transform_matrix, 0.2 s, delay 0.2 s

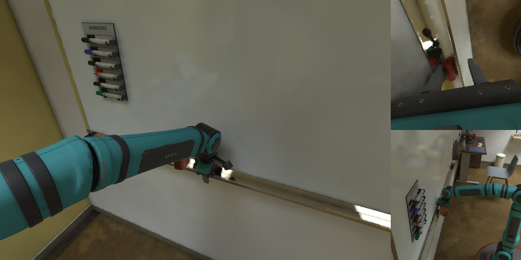R 679 73 878, 27 10 -96, -90 -33 -29, 51. Camera 221 -278 1432, 63 59 -52, 69 -73 1
matrix: 0.349 -0.896 0.274 0.679 -0.937 -0.334 0.103 0.073 -0.001 -0.293 -0.956 0.878; gripper: 0.051

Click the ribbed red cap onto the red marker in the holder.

matrix: 0.349 -0.896 0.273 0.679 -0.937 -0.334 0.103 0.073 -0.001 -0.292 -0.956 0.878; gripper: 0.020
